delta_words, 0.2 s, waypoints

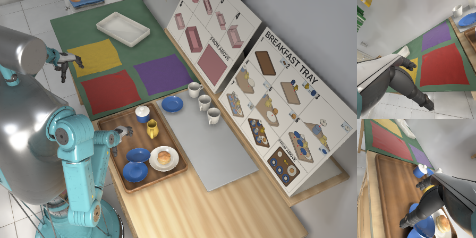R -260 1318 950, 3 100 6, 42 -7 91, 96, tips 15 -10 123, 21 102 125, 4 105 125. L -504 1191 1262, 0 100 0, -57 0 -82, 96, tips 15 12 123, 21 -106 124, 4 -106 125. Base. Camera 1392, -1 77 64, 100 1 0

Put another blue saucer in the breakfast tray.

R right 3 up 1 near 5 tipaway 1 ccw 1 close 23t500515501i500489500m500488500 B500500500
